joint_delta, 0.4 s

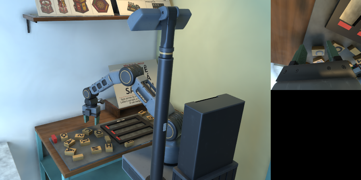R joints -21 45 81 0 54 75, 566 194 71, 0 0 -100, -80 -60 0, 60. Torso joints 489. Base. Camera -711 695 790, 79 -50 -35, -52 -85 4

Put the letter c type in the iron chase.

R448493522499486619500 B500500500
